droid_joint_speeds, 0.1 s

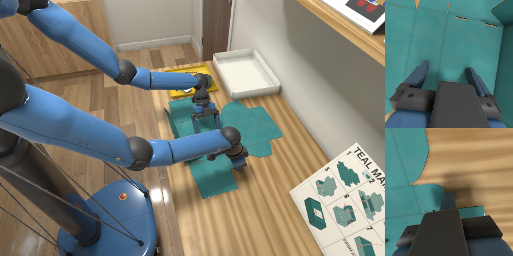R joints -6 27 55 -2 -66 6, 646 -163 16, 28 0 -96, 1 -100 0, 0. L joints -4 29 49 31 -77 -91, 587 64 20, 1 -50 -86, -100 -1 0, 94. Torso joints 748. Base. Camera 324 -628 867, 18 64 -75, 96 -28 -2

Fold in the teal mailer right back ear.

[0.00, -0.01, 0.06, 0.00, -0.05, 0.00, 1.00, 0.01, 0.00, 0.00, 0.00, 0.00, -0.01, 0.00, 0.000, 0.000, 0.000, 0.00]
